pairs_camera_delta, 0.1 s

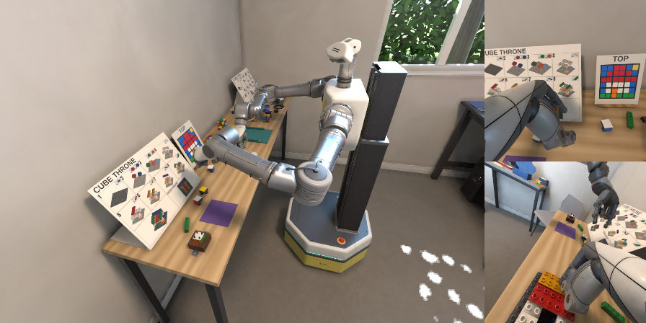R 4 -45 1185, 20 85 48, -47 51 -72, 0, tips 22 47 87, 19 50 134, 7 47 81, -11 43 72. L -158 1 989, 5 44 90, 100 -8 -1, 25, tips 14 -22 134, 16 -79 136, 7 -47 80, -11 -43 71. Base. Camera 711, -7 -82 -56

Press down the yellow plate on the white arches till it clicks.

R: position x=-3 y=+1 z=+4 rotation rx=+0.6 ry=+0.2 rz=-0.3 grip=+1 thumb thumb_x=+0 thumb_y=+0 thumb_z=+0 index index_x=-1 index_y=+2 index_z=+0 middle middle_x=+0 middle_y=+0 middle_z=+0 ring ring_x=+0 ring_y=+0 ring_z=+0 | L: position x=+0 y=+0 z=+0 thumb thumb_x=+0 thumb_y=+1 thumb_z=+0 index index_x=+0 index_y=+0 index_z=+0 middle middle_x=+0 middle_y=+0 middle_z=+0 ring ring_x=+0 ring_y=+0 ring_z=+0 | base forward=+0 left=+0 turn_left=+0.0
